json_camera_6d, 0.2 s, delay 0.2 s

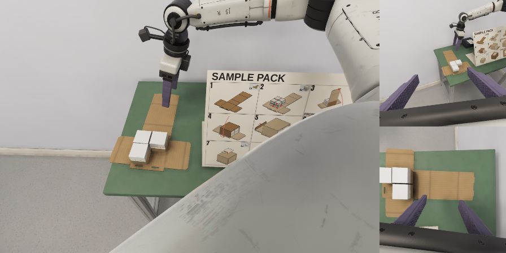R -70 -113 632, -18 57 80, 21 -77 60, 84. L -364 91 131, 27 -31 91, 96 18 -23, 128. Base. Head -36 52. Camera 550, 0 -62 -79
{"right": {"position": [-0.070, -0.113, 0.632], "rotation": [-0.960, -0.278, -0.013, 0.215, -0.770, 0.601], "gripper": 0.084}, "left": {"position": [-0.364, 0.091, 0.131], "rotation": [0.096, -0.931, -0.352, 0.957, 0.184, -0.226], "gripper": 0.128}, "base": [0.000, 0.000, 0.000], "head": [-0.630, 0.907]}

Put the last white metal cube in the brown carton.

{"right": {"position": [-0.027, -0.181, 0.663], "rotation": [-0.946, -0.320, 0.044, 0.285, -0.763, 0.580], "gripper": 0.084}, "left": {"position": [-0.363, 0.091, 0.131], "rotation": [0.096, -0.931, -0.352, 0.957, 0.184, -0.226], "gripper": 0.128}, "base": [0.000, 0.000, 0.000], "head": [-0.629, 0.907]}
